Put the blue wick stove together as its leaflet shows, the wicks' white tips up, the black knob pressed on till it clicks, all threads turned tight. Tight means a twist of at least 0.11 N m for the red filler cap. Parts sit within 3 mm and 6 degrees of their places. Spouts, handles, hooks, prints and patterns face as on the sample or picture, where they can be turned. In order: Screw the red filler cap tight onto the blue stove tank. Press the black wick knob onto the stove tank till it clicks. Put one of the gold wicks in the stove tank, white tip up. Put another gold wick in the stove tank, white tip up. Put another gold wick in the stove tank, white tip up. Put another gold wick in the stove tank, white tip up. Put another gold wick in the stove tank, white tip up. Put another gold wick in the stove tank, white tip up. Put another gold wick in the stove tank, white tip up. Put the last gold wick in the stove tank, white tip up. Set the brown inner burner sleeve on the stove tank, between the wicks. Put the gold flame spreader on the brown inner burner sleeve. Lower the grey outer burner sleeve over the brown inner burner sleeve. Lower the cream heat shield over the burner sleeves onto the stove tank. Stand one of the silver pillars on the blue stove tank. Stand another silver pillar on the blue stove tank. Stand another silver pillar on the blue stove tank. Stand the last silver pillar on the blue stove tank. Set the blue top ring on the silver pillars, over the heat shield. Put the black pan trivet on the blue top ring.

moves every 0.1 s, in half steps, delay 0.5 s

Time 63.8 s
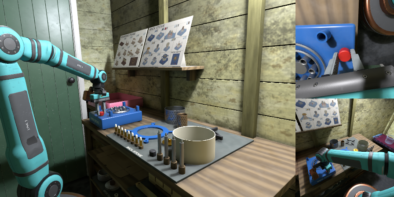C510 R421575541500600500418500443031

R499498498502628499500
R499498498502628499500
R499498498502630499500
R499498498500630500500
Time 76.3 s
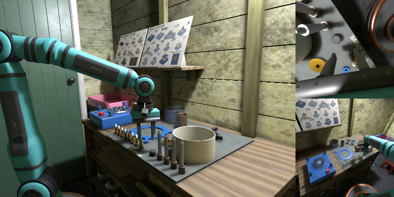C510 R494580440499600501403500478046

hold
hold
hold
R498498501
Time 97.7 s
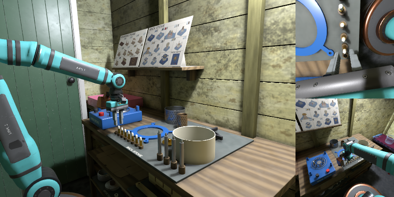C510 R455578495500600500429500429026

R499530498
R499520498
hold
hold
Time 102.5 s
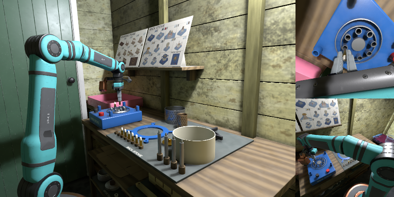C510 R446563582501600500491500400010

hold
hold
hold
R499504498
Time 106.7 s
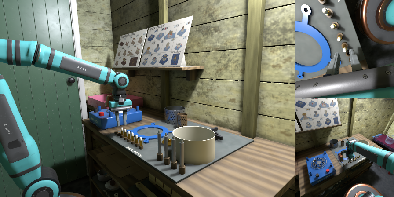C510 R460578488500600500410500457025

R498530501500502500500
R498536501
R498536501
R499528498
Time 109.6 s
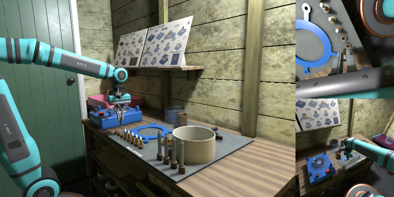C510 R458569496500600500405500468010

R454480627503528501500
R454484627503530501500
R455488629501530502500
R454492630500528500500
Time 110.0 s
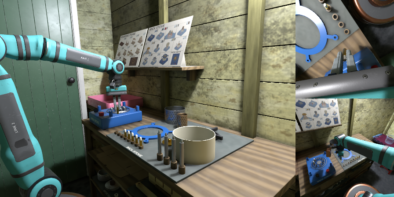C510 R450560518500600499401500487010

R454496630500528500500
R454500627502528499500
R459510620503526501500
R465518605503522501500
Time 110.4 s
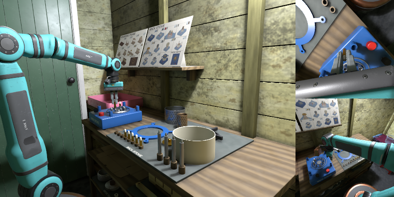C510 R443557540500600499400500504010

R475526575
R484526544
R491520517
hold
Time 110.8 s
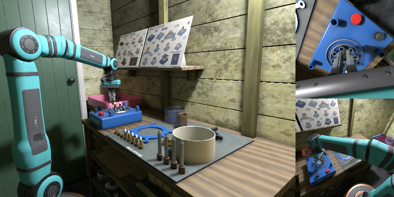C510 R437557559501600499402501518010

hold
hold
hold
R499502498
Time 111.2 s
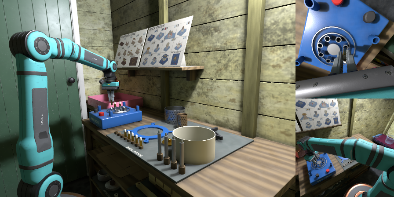C510 R432562572500600500403500526010

R499508498
R499520498
R501530497
R501538497
R501538497
R501532497
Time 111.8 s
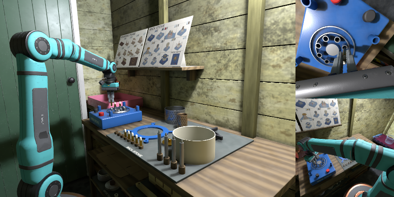C510 R432562572500600500403500526010

R501524497
R499514498
hold
hold
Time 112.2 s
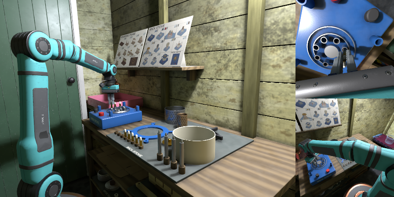C510 R432568572500600500403500526011

R499504498
R499500498500500500511
hold
hold
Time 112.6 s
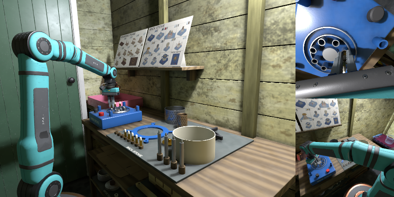C510 R432571572500600500403500526011

hold
R501492497
R501484497
R501468497
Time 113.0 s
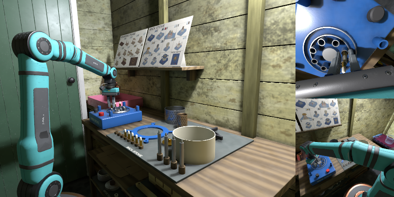C510 R432571573500600500403500526021

R501446495
R503428489
R511430468500496500500
R519442442500492500504
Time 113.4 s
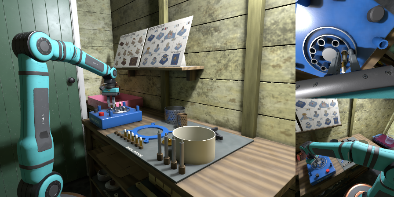C510 R432571573500600500403500526021

R531466412500486500500
R540486390500482500500
R544504378500480500500
R544516374500480500500
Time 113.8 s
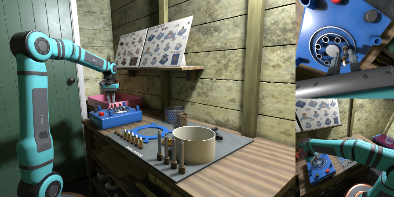C510 R433562572500600500403500526021

R544524374500480500500
R545528376499480498500
R543530377499478498500
R543532377499478498500
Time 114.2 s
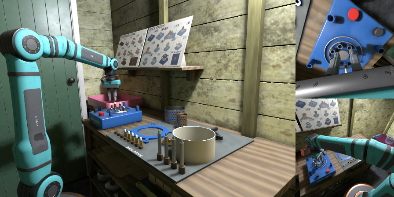C510 R438557557500600500402500518025

R543534377499480498500
R543534377499480498500
R543534377497480499500
R543532377497480499500
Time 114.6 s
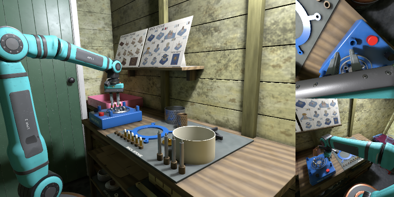C510 R446561536500600501400500506025

R545530376497480499500
R543528377500480500500
R541528385500480500500
R536528397499482498500
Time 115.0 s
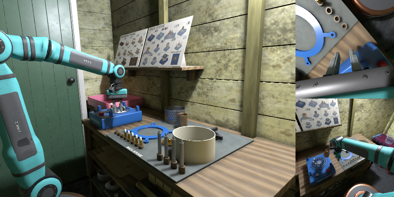C510 R454568513500600501400500491025

R528526423
R519522449497494499500
R510514473
hold
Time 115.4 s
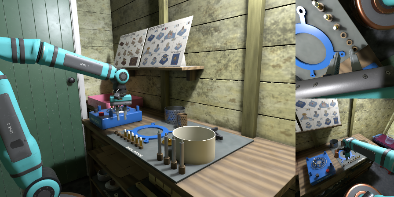C510 R461574492499600501402500480025

hold
hold
hold
R498502501
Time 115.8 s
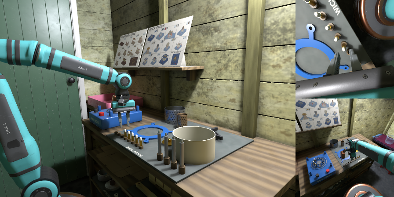C510 R465578481500600500403500474025

R498508501
R498520501
R498528501
R497536499
R499536498
R499528498
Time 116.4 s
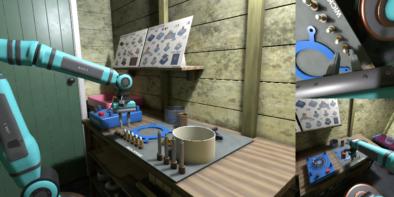C510 R465578481500600500403500474025

R499518498
R498508501
hold
hold
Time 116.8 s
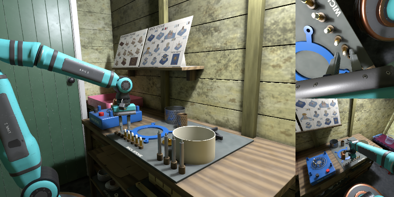C510 R465583481500600500403500474025

R499498498500500500482
hold
R499500498
hold
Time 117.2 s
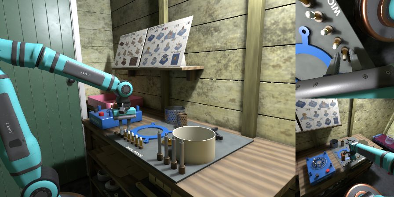C510 R465587481500600500403500474025

hold
hold
hold
hold
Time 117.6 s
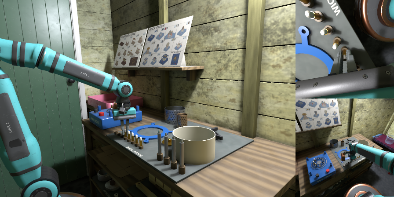C510 R465587481500600500403500474011

R499498498
R499486498
R498472501
R497450514502498499500
R494434534500496500500
R492430565500492500500
R489436595500488500500
R486448618500486500500
R485456628500486500500
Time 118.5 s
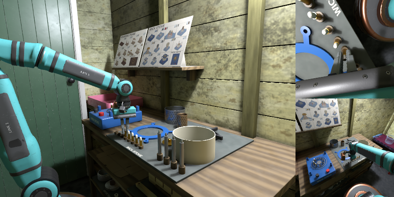C510 R465584481500600500403500474010

R486464634500486500500
R486468634502486499500
R487470635503486501500
R487472635503486501500
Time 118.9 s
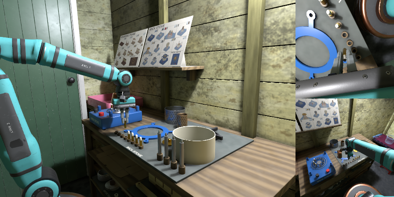C510 R464572496500600500405500469010

R487474635501486502500
R485476635500484500500
R481478637500484500500
R478480636503486501500
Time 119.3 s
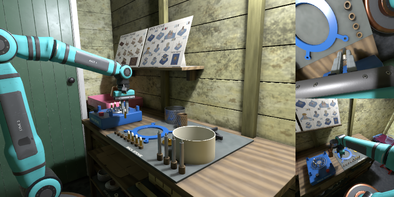C510 R462567516501600499408500462010

R476482635503486501500
R474486632503486501500
R472492626500486500500
R474498613500488500500
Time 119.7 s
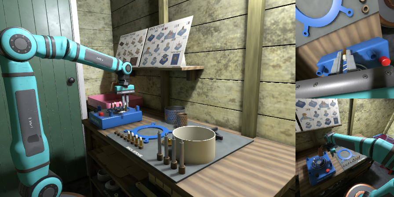C510 R460563539500600499411500454010

R478506585
R486510555503496501500
R492508526
hold
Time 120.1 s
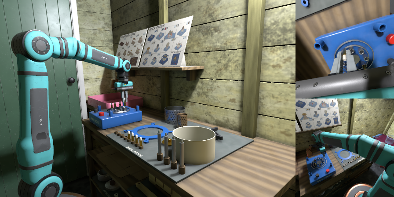C510 R456560565500600499416500446010

hold
hold
R499502498
R499508498
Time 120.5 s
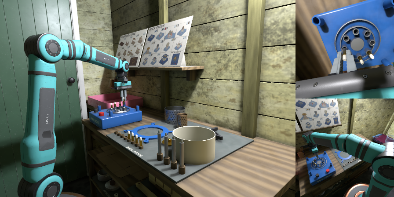C510 R453562576500600499418500443010

R499520498
R501532497
R501538497
R501538497
R499532498
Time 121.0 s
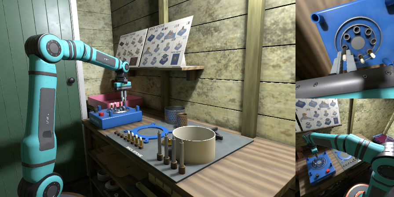C510 R453562577500600500418500443010

R499526498
hold
R499508498
hold
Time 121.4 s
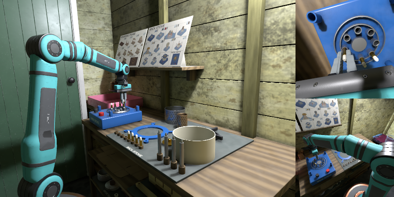C510 R453567577500600500418500443010

hold
R499504498
R499500498500500500511
hold
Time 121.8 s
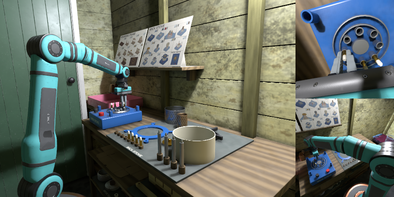C510 R453571577500600500418500443010

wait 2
R501492497
R501482497
R501466497
R500448493
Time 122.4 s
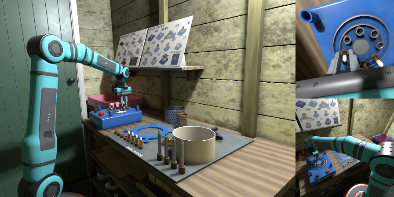C510 R453571577500600500418500443021

R501436486
R505440457500502500500
R512454426500504500504
R518478394500506500500
R523496375500506500500
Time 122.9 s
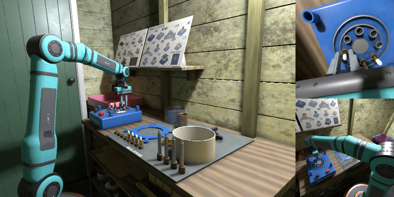C510 R453568577500600500418500443021

R523512366500506500500
R523518363500508500500
R522524361498508501500
R523528363497508499500
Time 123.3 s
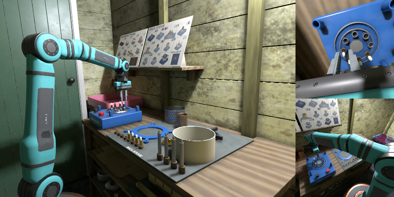C510 R454560572500600500418500443023

R523530363499506498500
R522530364499506498500
R522530364500506500500
R523530366500508500500
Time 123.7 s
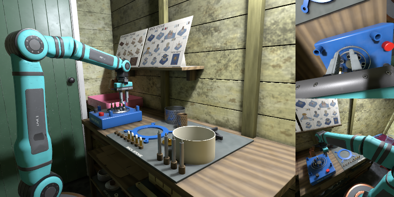C510 R458561547500600501415500447025

R523528363499508498500
R523524363497508499500
R522522361497506499500
R523520363497506499500
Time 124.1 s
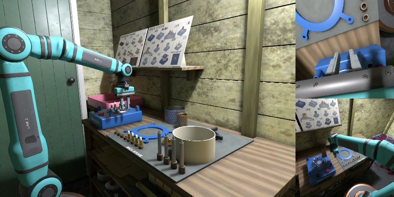C510 R462567524500600501413500451025

R523520370499506498500
R521518383499506498500
R515522412
R509520441
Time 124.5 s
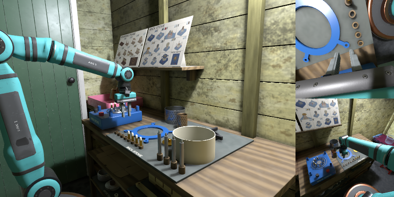C510 R465571504500600501411500454025

R505514469
R502506487
hold
hold
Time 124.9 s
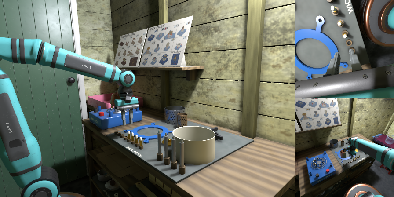C510 R469575479500600501409500458025

hold
hold
R500502500
R500508500
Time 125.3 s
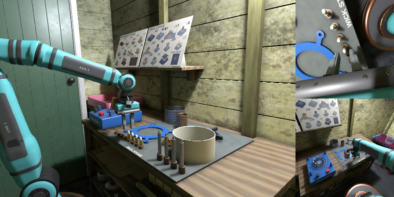C510 R470578474500600500409500458025

R500520500
R499528498
R497536499
R497536499
R497530499
